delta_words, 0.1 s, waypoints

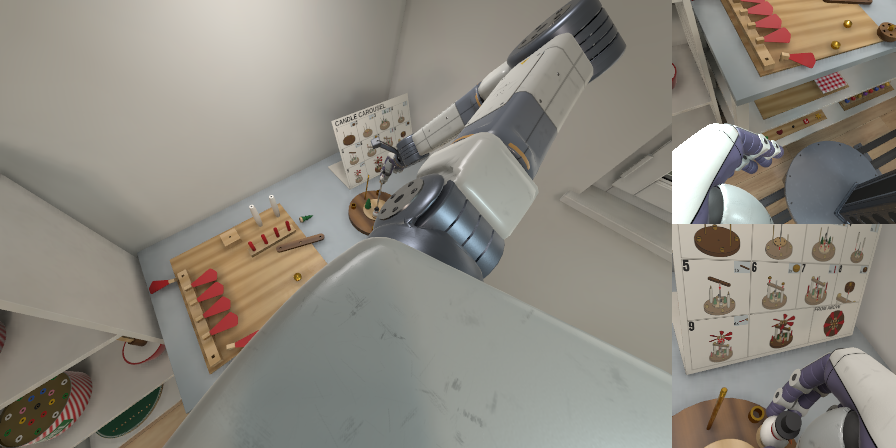R 180 582 624, -21 98 -2, 23 7 97, 19, tips 15 27 124, 24 62 126, 6 61 126, -10 41 59, -21 41 53. L -262 515 -300, 68 74 1, 41 -37 -83, 96, tips 15 12 123, 21 -106 124, 4 -106 125, -13 -107 122, -28 -104 102. Base. Head -58 55. Camera 1521, 0 82 58, 100 0 0

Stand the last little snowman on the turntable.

R left 1 down 38 away 1 ccw 2 tipright 1 close 14t501507498i499496499m500498499r500500500l500500500 L left 1 away 1 tipaway 0 B500499500 E500500
